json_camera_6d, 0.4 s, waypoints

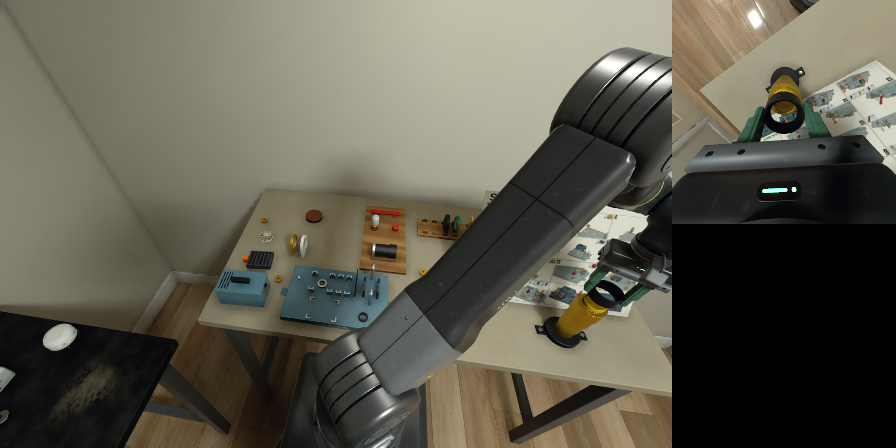R 579 146 646, 1 72 70, -82 -40 41, 54. Base. Camera 751, 0 -71 -70
{"arm": {"position": [0.579, 0.146, 0.646], "rotation": [-0.571, 0.576, -0.585, -0.821, -0.395, 0.412], "gripper": 0.054}, "base": [0.000, 0.000, 0.000]}

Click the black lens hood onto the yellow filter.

{"arm": {"position": [0.578, 0.159, 0.659], "rotation": [-0.571, 0.576, -0.585, -0.821, -0.396, 0.412], "gripper": 0.044}, "base": [0.000, 0.000, 0.000]}
